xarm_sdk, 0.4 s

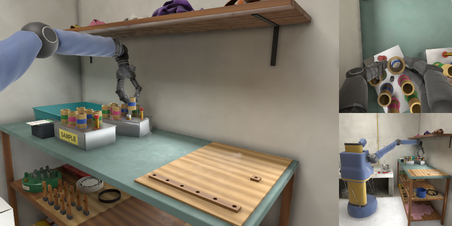R 685 -985 197, -34 -9 -93, -23 97 -1, 34, tips 0 -29 176, 15 27 178, -15 27 178. Base. Camera -522 -525 372, 85 -49 -19, -50 -87 2
arm.set_servo_cartesian([684.6, -984.6, 196.8, -179.2, -20.8, -167.3])
arm.set_gripper_position(189)
arm.move_thumb(0.0, -29.1, 176.4)
arm.move_index(15.2, 27.4, 177.9)
arm.move_middle(-15.2, 27.2, 178.2)
base.move(0.0, 0.0, 0.0)

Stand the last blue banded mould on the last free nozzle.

arm.set_servo_cartesian([697.3, -968.7, 180.7, -179.3, -20.4, -168.7])
arm.set_gripper_position(107)
arm.move_thumb(0.0, -17.9, 173.3)
arm.move_index(15.2, 19.8, 175.9)
arm.move_middle(-15.2, 17.5, 175.9)
